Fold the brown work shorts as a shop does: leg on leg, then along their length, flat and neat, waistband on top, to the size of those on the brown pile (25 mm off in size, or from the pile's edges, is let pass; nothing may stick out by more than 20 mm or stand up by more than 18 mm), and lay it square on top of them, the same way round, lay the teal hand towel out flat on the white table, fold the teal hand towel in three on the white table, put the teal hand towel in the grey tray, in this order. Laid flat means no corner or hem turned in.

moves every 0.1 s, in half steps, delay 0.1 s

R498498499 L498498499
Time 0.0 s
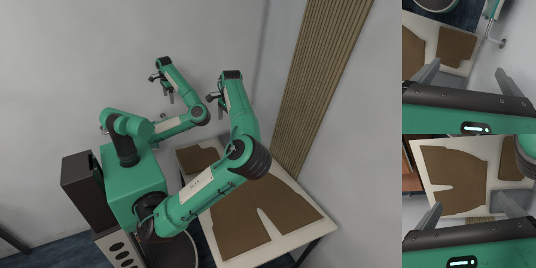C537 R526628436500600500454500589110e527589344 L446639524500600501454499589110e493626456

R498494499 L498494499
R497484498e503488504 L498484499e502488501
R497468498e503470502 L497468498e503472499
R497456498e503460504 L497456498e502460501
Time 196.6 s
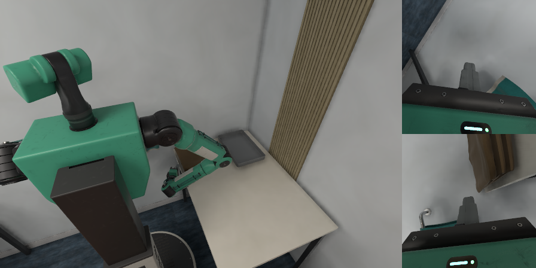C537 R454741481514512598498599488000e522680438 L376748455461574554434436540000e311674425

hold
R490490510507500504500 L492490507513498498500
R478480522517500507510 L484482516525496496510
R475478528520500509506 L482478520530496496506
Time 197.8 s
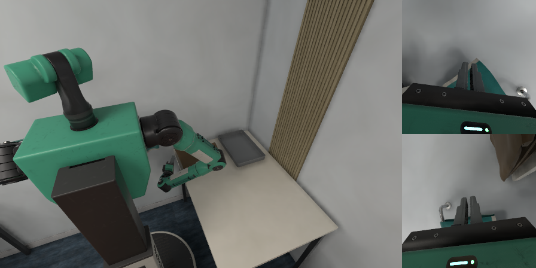C537 R446732494515485598485597517006e514686437 L370737466456543579431427502006e310674424

R482478515517498507500e482514495 L485472515527492506500e500524475
R484478516518498505500e482514492 L487474516525492505500e502522476
R485478515516500504503e482512492 L487474516524492506503e505522475
R486480513516500504500e480512495 L488474514525492509500e506522476
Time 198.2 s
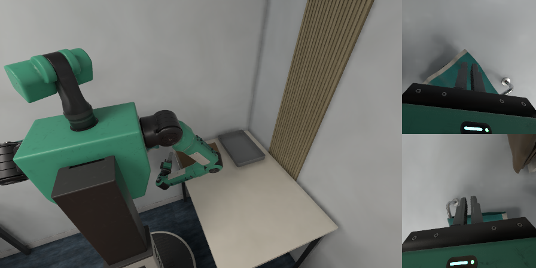C537 R442727498515473595480594530008e510689436 L367731470450526583434427483008e310679419

R487480511516500504500e481512496 L489476512525494509500e510520478
R487480511516500504500e481512496 L489474512525494509500e511520481
R487480511516498504500e480512498 L489474512523492508500e512520482
R487480511516498504500e480510498 L490476510522492510500e515520481
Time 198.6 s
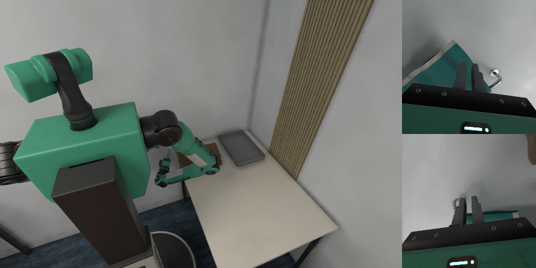C537 R439723501517463591477589540011e506692434 L365726473445507583440427466011e312684414

R488480509516500504504e479510497 L492476509521492512504e517518482
R486482508514500503500e479510497 L492478509521492512500e519518483
R487482507514500503504e481510496 L491478509521492512505e518516485
R489482508515500502500e480510495 L492478507518492512500e518514489
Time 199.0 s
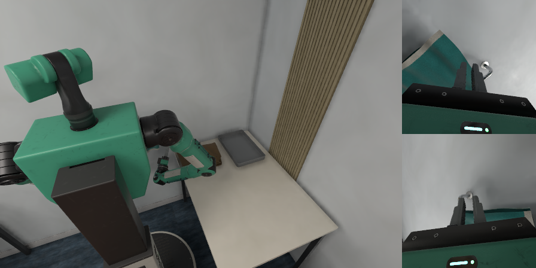C537 R437719504517453586474583550015e502694434 L363721476440489579449430451011e315688410

R490484506515498502500e481510496 L493478508517492514506e519512490
R490486506512498502500e480508498 L494480506516492516500e521514487
R488486505512500502500e480508498 L494482506516492516500e521514487
R489486503513500501500 L494482506516492516500e522514489
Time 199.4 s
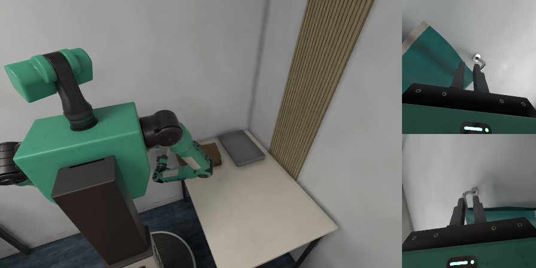C537 R434716506518444581473576559016e498696433 L362716478437472572459432439017e319691407

R489486503513498501504 L496484507516492516503e522512489
R489486503513498501500 L497484505514494517500e523510492
R490488501512500500500e480506498 L498486503514494517500e520508493
R490488501512500500500e479510493 L498486503513492518500e521508496
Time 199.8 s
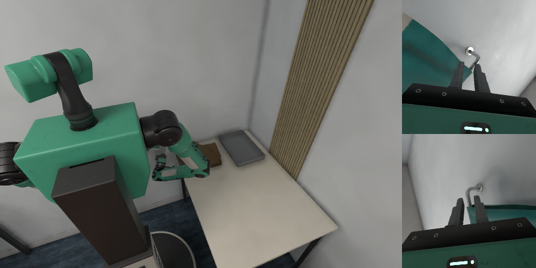C537 R432713507518436575472570566020e494697435 L361713480437457564471436429020e324694404

R488490500512498500503e480508495 L498486503511492518503e520506497
R488490500512498500500e480506498 L498488503511494518500e517504498
R488492500510498499500e479506497 L498490503510494519500e517504498
R488492500510498499500e479506497 L498490503507494520500e516504500
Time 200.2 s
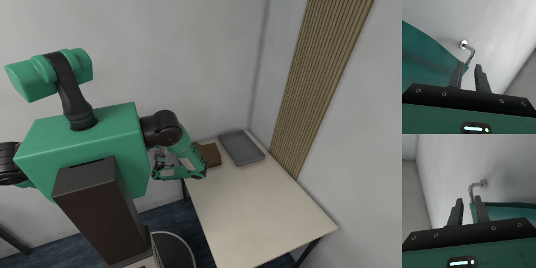C537 R430712507517430569471564571023e490699433 L361710482441443556484440422023e328695404

R489492499510498499500e480506498 L498490503507494520503e513502501
R489494499510500499500 L499492502507496520500e512502502
R489494499510498499504 L501494503507496520500e512500502
R489494499508498498500 L501496503505496519500
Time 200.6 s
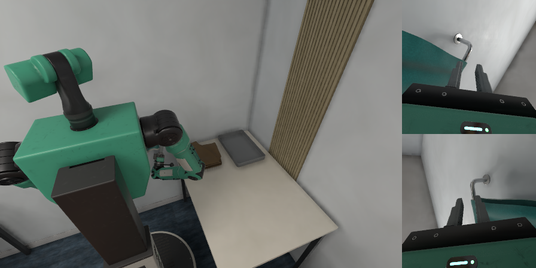C537 R428710508516425564471559576023e486700433 L361709483448431550497443418026e331696404

R489496496508498498500e482504499 L502496501504496521500e509500505
R487498495508498498500 L502496501504496521500e508502498
R487498495508498498500 L500500500503496520504e510504494
R489498496506498497500 L501500503502498522500e508504493
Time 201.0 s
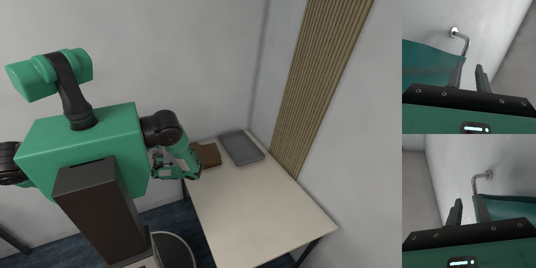C537 R425710508513421559471554579027e483700434 L361708484458421546508447416026e333696404

R488500498506498497504 L501500503502498522504
R489500496506498497500 L502502501500498521500e504504493
R487500495506496497500e480504498 L502504501497500521500e504506489
R487502495506496497500e480504498 L503506499497500521500e501504489
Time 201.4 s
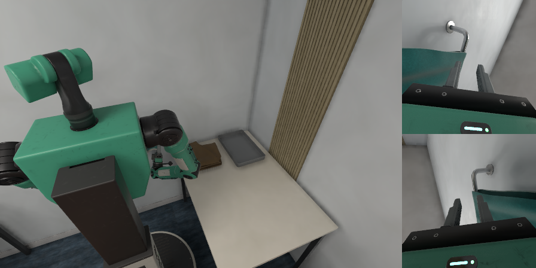C537 R423710507511418556471551581031e480700435 L362709485471415544518450415031e334697403

R487504495505498496500 L503506499497500521500e499504493
R487504495505498496500 L502508501497502521500
R485504494504496497504 L503508502497502521504
R485504494504496497500 L503508502495502520500
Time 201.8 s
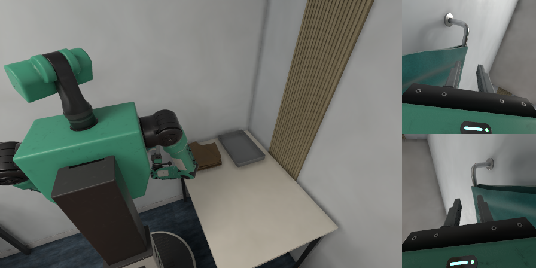C537 R420711507507415552471548582031e476701435 L362711485485413546525452416031e333697401

R488504493505496496500 L504510500495502518500
R492502493 L502506497496502511500
R497500496
hold
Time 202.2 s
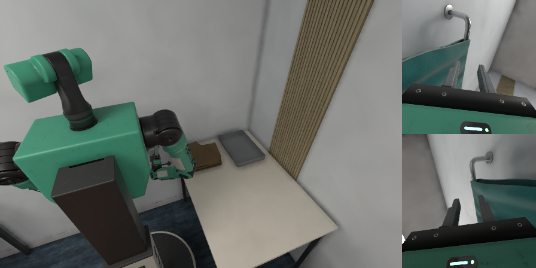C537 R417713506504414550469547583035e474701436 L363713486497413549530452417035e330697401

hold
hold
hold
Re495504493
Re488508480
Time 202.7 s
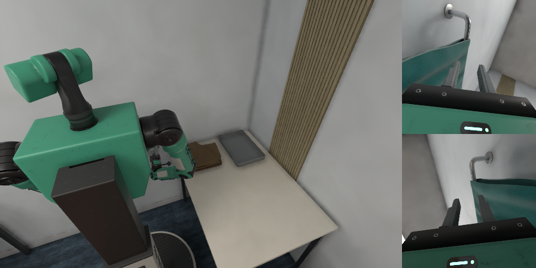C537 R417713506504414550469547583035e474701436 L363713486497413549530452418035e330697401

R499498497e484512471
Re481512469
Re481510469
hold
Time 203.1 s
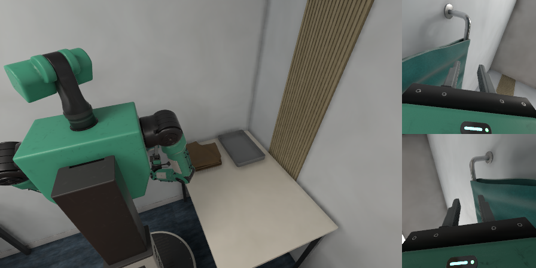C537 R417713506504414550469547583035e472703430 L363713486497413549530452418035e330697400

hold
hold
L501500498
R499506497e496510500 L501506498e506510501
R499520497e496524500 L499518497e503522502
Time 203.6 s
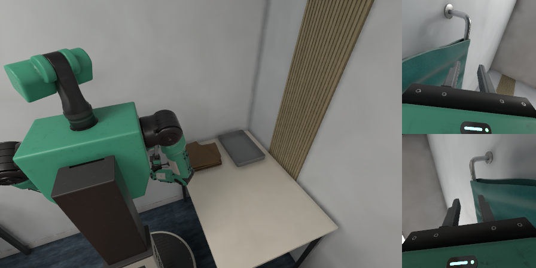C537 R417713506503414551469547583035e470704428 L363713486497413549530452418035e330697401

R499532497e497536501 L499532497e503534502
R500542500e494540503 L498542499e510538506
R500548500e488540505 L501550498e518540508
R501544498e493540505 L501544498e512540507
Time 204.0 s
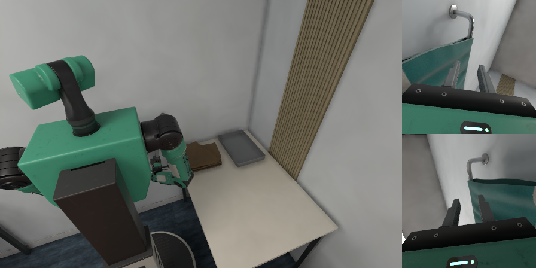C537 R417720506503414551469547583035e469710428 L363720486497413549530452417035e331703401

R501538498e498540503 L499538497e505538503
R499534497e500540500 L499534497e499538502
R499536497e500540500 L499534497e501540503
R501538498e499540502 L501536498e503540502
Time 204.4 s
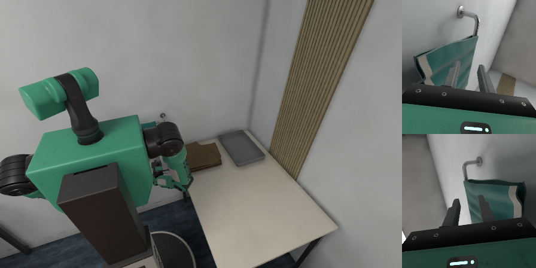C537 R417729506504414550469547583035e469719428 L363730486497413549530452417035e332712401

R501538498e498540503 L501538498e505540503
R501536498e499540502 L499538497e503538504
R499536497e499540502 L499536497e501538503
R499536497e499540502 L499534497e502540501
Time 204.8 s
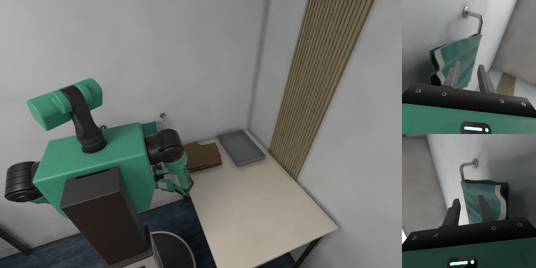C537 R417738506504414550469547583035e469727428 L363739486497413549530452417035e332721401

R498536499e497540501 L501536498e503540502
R500536500e497540501 L501538498e503540504
R501532498e503540499 L498532499e496540500
R501520498e510536499 L498520499e486536497
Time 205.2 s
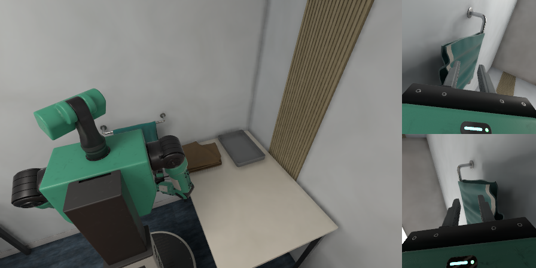C537 R417747506503414550469547583035e469736428 L363747486497413549530452417035e332729401

R499508497 Le491518500
hold
hold
hold
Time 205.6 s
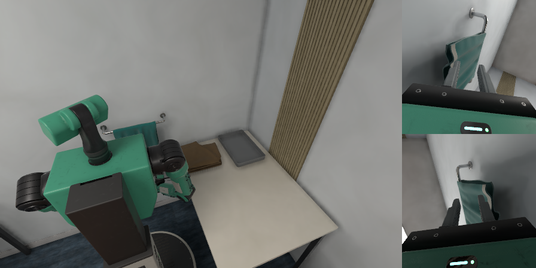C537 R417750506504414550469547583035e470741428 L363750486497413549530452417035e330734401

hold
R500496504 L498498503
R497494510 L495496509
R497494514 L492494514
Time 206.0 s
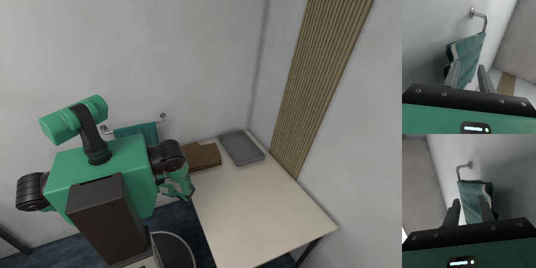C537 R417750506503414550469547583035e470741428 L363750486497413549530452417035e330734401

R495494518 L491494516502500501500
R494494519 L491492520
R494494519 L490492522
R493492521 L490492522
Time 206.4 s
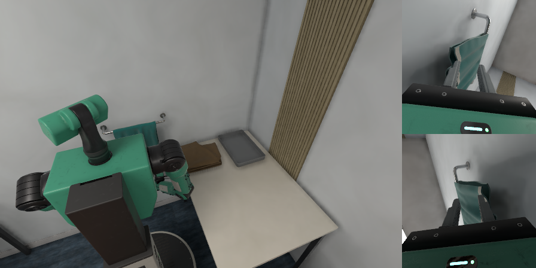C537 R416749510504414550469547583035e468740431 L361749490497413548531453417035e331732404

R495490522 L491492520501500498500
R495492522 L491492520
R495492522 L490492522
R494492519 L491492520
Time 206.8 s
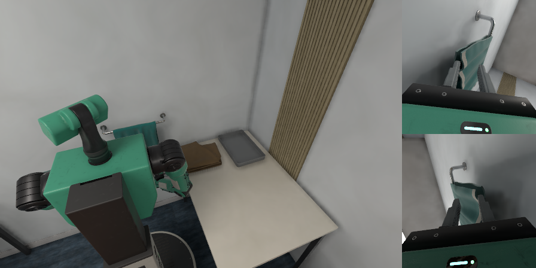C537 R414747515503414550469547583035e466739435 L359747495497412548530453417035e333731408

R493494517 L491492516
R495494513 L492494514
R497494510 L494494510
R499496506 L497496505
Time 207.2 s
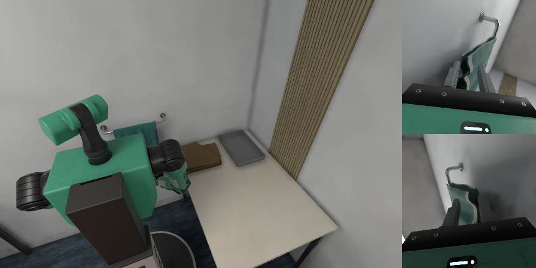C537 R413746519504414550469547583035e463738438 L357746500497412548530453417035e335729411

hold
hold
hold
R500492496 L499492497
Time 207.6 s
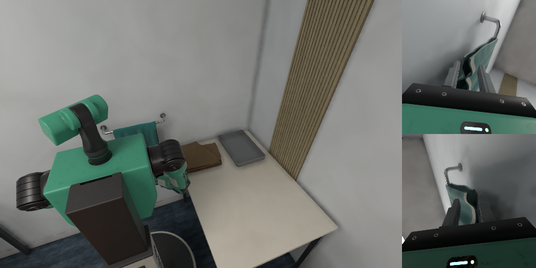C537 R413746520504414550469547583035e463738438 L357746501497412548530453417035e336729412

R500484496 L502486497
R500480496 L502480497
R500480496 L500478496
R502478497 L499478497
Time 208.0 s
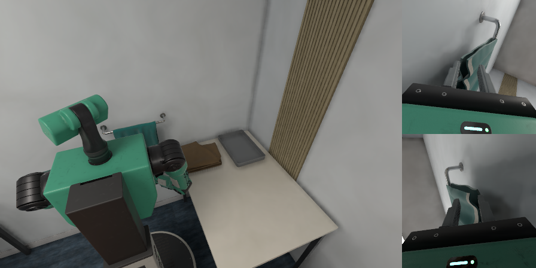C537 R413743520504414550469547583035e465738438 L357743501497412548530453417035e332729411

R501476498 L501476498
R499476497 L503474499
R499476497 L501474498
R500476500 L499476497
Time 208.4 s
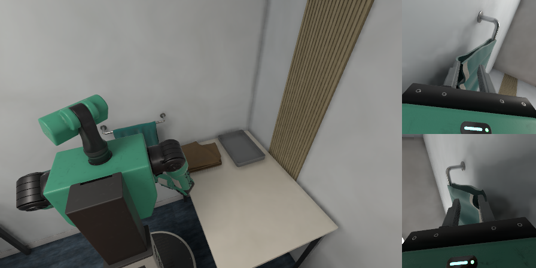C537 R413738520504414551469547583035e469738436 L357738501497412548530453417035e327729409

R500478500 L500478500
hold
R499496497 L501494498
hold
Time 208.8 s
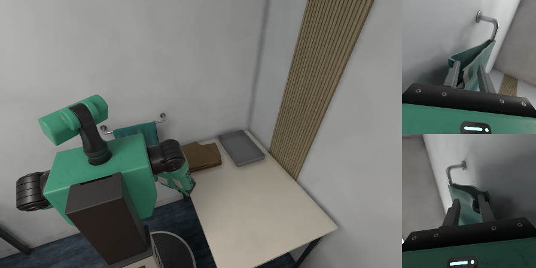C537 R413735520504414551469547583035e471738436 L357735501497412548530453417035e323729408

hold
hold
hold
hold
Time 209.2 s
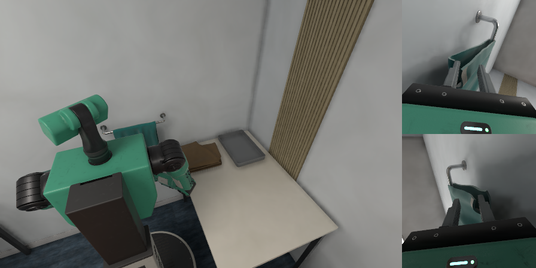C537 R413735520504414550469547583035e471738436 L357735501497412548530453417035e323729408

hold
hold
hold
hold
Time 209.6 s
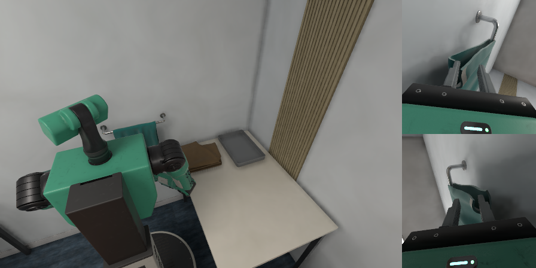C537 R413735520504414550469547583035e471738436 L358735501497412548530453417035e323729408

hold
hold
hold
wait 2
R501498498500500500491 L499498497500500500491
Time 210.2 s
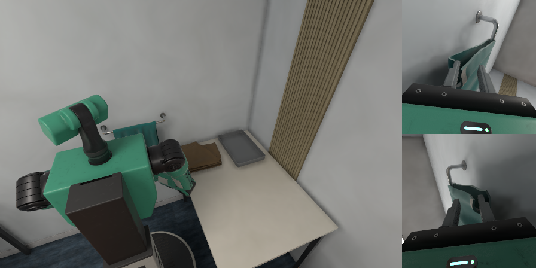C537 R413735520504414550469547583035e471738436 L358735501497412548530453417035e323729408

R500496500 L498498499
hold
hold
R501498498500500500491 L501498498502500501491
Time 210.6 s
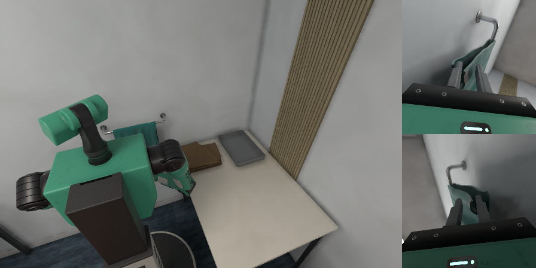C537 R413735520504414551469547583026e471738436 L357735501497412548530453417026e323729408

hold
L501498498500500500500
hold
hold
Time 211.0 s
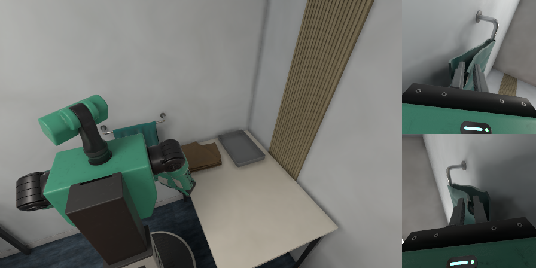C537 R413735520504414551469547583017e471738436 L357735501497412548530454417017e323728408

R498498499500500500492 L498498499500500500491
hold
L500498500500500500503
R501496498
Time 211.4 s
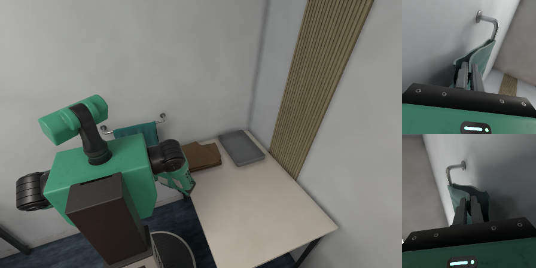C537 R413735521504414551469547583008e471738436 L357735501497412548530453417007e323728408

hold
L499498497
R499498497502502501495 L499498497500500500495
L499498497500500500495
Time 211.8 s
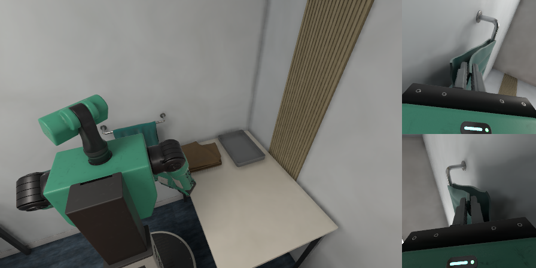C537 R413735521504414551469547583008e471738436 L357735501497412548530453417009e323728408

R498496499500500500500
hold
R501498498
hold
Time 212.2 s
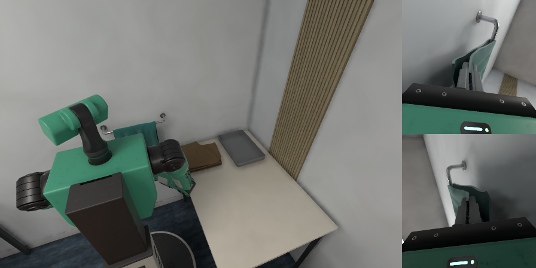C537 R413734521504414550470547583003e471738436 L357735501497412548530453417003e323728408

L501498498500500500490
hold
hold
L499498497
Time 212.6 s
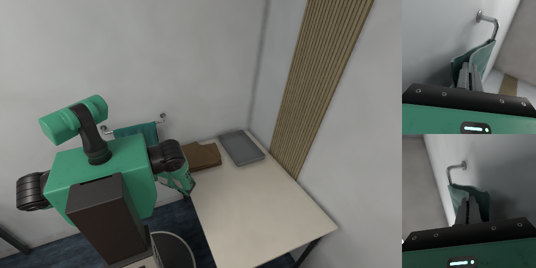C537 R413734521504414550470547583003e471738436 L357735501497412548530453417003e323728408

hold
R500498496
hold
hold
hold
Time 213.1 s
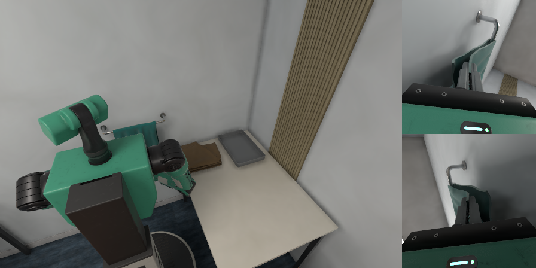C537 R413734520504414550470547583003e471738436 L357735501497412548530453417003e323729408

hold
R504490493497500498500 L503490490497500498500
R506482485493500496500e528508474 L505480482493500496500
R509476480490500497500 L505476475490500497500
R511474476489500496500 L505472471490500497500
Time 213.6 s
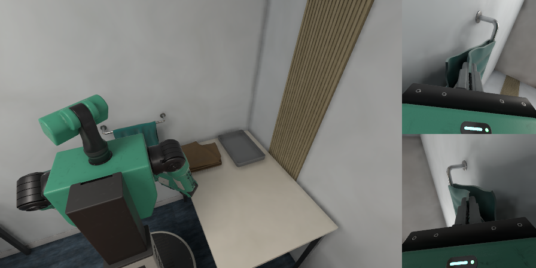C537 R414732519503416554471551581003e474739433 L358733499495414552530449419003e320729405

R510470474487500495500 L508468470489500496500
R513466473485500494500 L509464468487502495500
R513462468485498494500 L508460465485502494500
R515460465483498493500 L510458462481500494500
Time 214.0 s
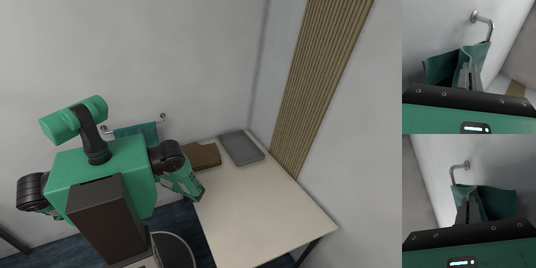C537 R417725513500422563473560575003e485739425 L360725492493420560527441424003e310730396

R516456463480500491500 L511456460479500493500
R516454463480500491500 L511454460479500493500
R516454463481500494500 L512454463482500492500
R515454465481500494500 L511456465482500492500
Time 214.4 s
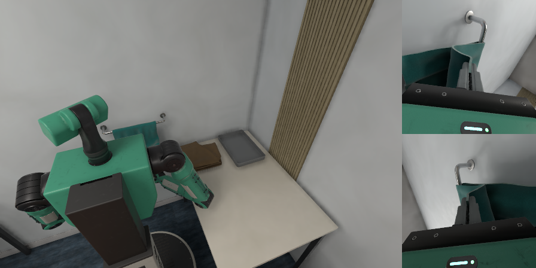C537 R420716506495432574476572565003e497738414 L362716484488432572524428435003e303731384

R512458466483500493500 L510458466483500493500
R511464472487500495500e520492456 L508464470487502495500
R507478483492500498500 L506478481492502498500
hold
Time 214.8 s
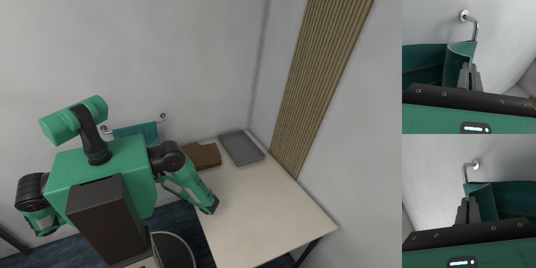C537 R423708499492442581479581556003e504736404 L364708477486441579520420444003e300731376

hold
hold
hold
hold
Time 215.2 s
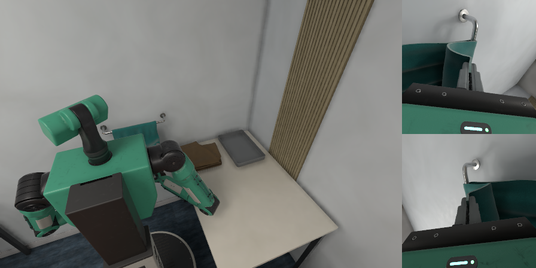C537 R423707499492442581479581555003e504735403 L364707477486441580520420444003e300731375

R502498497
L501500498
hold
hold
hold
